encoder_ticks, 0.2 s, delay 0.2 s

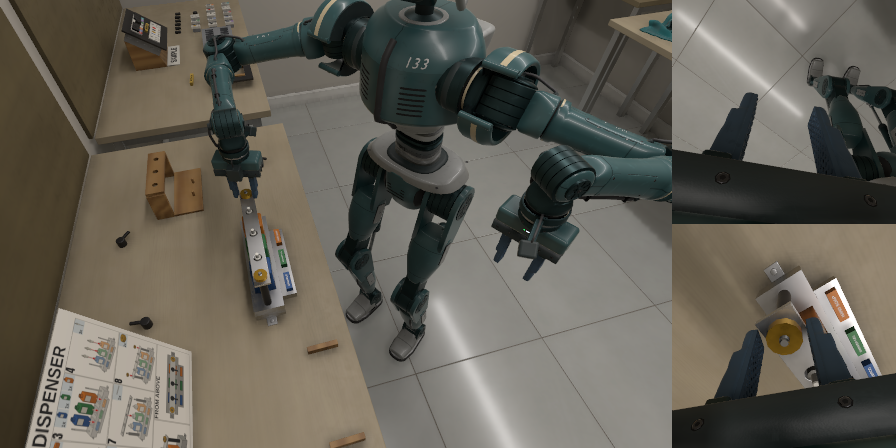R joints 72 53 -82 113 77 -89 -161, 409 -216 977, 0 -1 -100, -65 76 0, 38. L joints 119 104 -102 132 -83 107 -150, 260 408 1110, -1 0 -100, -1 -100 0, 46. Torso joints 485. Base. Camera 771 486 1687, -47 -48 -74, -70 71 -2
2864,2650,1114,3339,2927,1039,218,38,3406,3231,888,3552,1099,3266,338,46,485,0,0,2048

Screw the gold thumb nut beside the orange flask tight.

2864,2650,1115,3339,2927,1039,223,25,3406,3231,888,3552,1099,3266,338,46,485,0,0,2048
